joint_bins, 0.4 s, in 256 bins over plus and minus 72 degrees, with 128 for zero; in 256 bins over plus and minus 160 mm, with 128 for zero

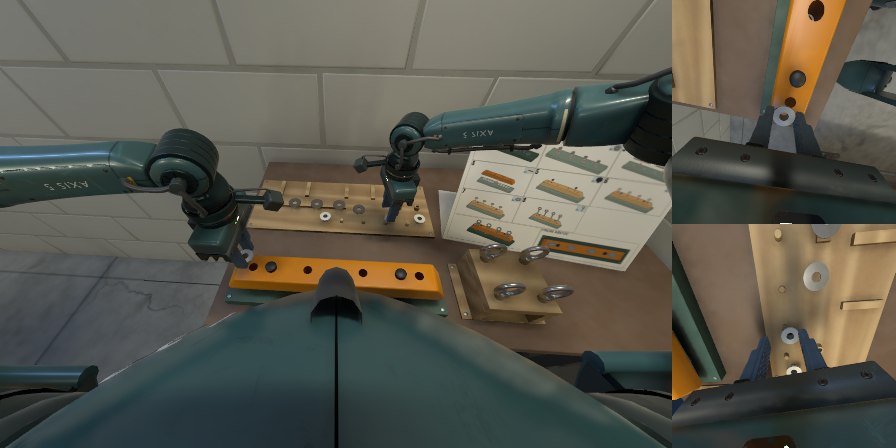R joints 100 29 -118 92 -81 67 -37, 485 -135 907, 0 0 -100, 99 10 0, 40. L joints 89 54 -93 134 -93 88 -13, 322 176 966, 0 0 -100, -100 6 0, 28. Torso joints 417. Base. Head 0 52. Camera 104 0 1337, 62 0 -79, 0 -100 0

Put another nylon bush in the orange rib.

127 130 128 125 128 128 123 92 128 126 128 130 128 128 132 46 128 128 128 128 128 128
